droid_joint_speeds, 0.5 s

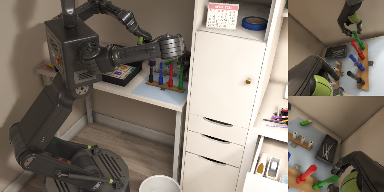R joints 109 38 -121 98 -103 39 -137, 558 -133 141, 0 0 -100, 89 45 0, 22, tips 15 28 124, 23 65 125, 6 66 125, -10 40 66, -21 39 59. L joints 94 37 -89 123 61 -77 70, 438 51 193, 0 -1 -100, -94 34 0, 8, tips 15 -30 125, 15 -64 126, 6 -43 74, -10 -40 66, -22 -40 59. Torso joints 351. Base. Camera -402 -1419 1006, 41 73 -55, 87 -49 0

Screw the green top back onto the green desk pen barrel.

[0.00, 0.01, 0.00, 0.00, 0.00, -0.01, -0.01, 0.85, 0.000, 0.008, 0.000, 0.000, -0.010, 0.000, 0.000, -0.009, 0.000, 0.000, 0.000, 0.000, 0.000, 0.000, 0.000, 0.00, 0.00, 0.00, 0.00, 0.00, 0.00, 0.00, 0.92, 0.000, 0.000, 0.000, 0.000, 0.000, 0.000, 0.000, 0.000, 0.000, 0.000, 0.000, 0.000, 0.000, 0.000, 0.000, 0.000, 0.000, 0.000, 0.000]
